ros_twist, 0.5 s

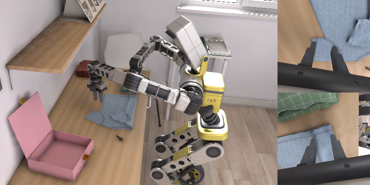R 380 -127 46, 0 0 -100, -100 -7 0, 31. L 554 66 88, -9 -1 -100, -88 47 8, 34. Base. Camera 175 1403 1002, 9 -85 -53, -99 -15 6

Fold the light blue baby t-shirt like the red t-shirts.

right_twist: {linear: {x: 0.126, y: 0.010, z: 0.047}, angular: {x: 0.00, y: 0.00, z: 0.00}}
right_gripper: {position: 0.031}
left_twist: {linear: {x: 0.026, y: 0.031, z: -0.018}, angular: {x: 0.01, y: -0.12, z: 0.05}}
left_gripper: {position: 0.034}
cmd_vel: {linear: {x: 0.000, y: 0.000}, angular: {z: 0.000}}
